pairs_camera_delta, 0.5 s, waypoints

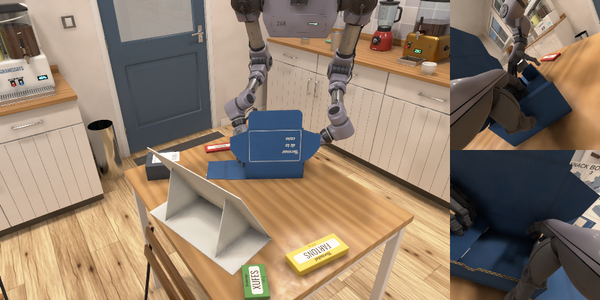R 128 17 1421, 44 80 41, -13 51 -85, 96, tips 15 -21 118, 27 115 119, 5 116 119, -17 117 115, -42 110 97. L 311 27 1398, -34 80 49, 94 31 14, 43, tips 15 -20 124, 23 -78 125, 5 -78 125, -13 -75 122, -34 -76 109. Base. Camera 810, -4 -86 -51

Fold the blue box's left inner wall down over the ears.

R: position x=+1 y=+0 z=+0 rotation rx=+0.0 ry=+0.1 rz=-0.5 thumb thumb_x=+0 thumb_y=-1 thumb_z=+0 index index_x=+0 index_y=+0 index_z=+0 middle middle_x=+0 middle_y=-2 middle_z=+1 ring ring_x=+0 ring_y=-2 ring_z=+1 little little_x=+0 little_y=-1 little_z=+1 | L: position x=-2 y=+13 z=+11 rotation rx=+0.2 ry=-0.7 rz=-1.7 grip=-5 thumb thumb_x=+0 thumb_y=-4 thumb_z=+0 index index_x=+0 index_y=+4 index_z=+0 middle middle_x=+0 middle_y=+3 middle_z=+0 ring ring_x=+0 ring_y=+3 ring_z=-1 little little_x=+1 little_y=+4 little_z=+0 | base forward=+0 left=+0 turn_left=+0.0
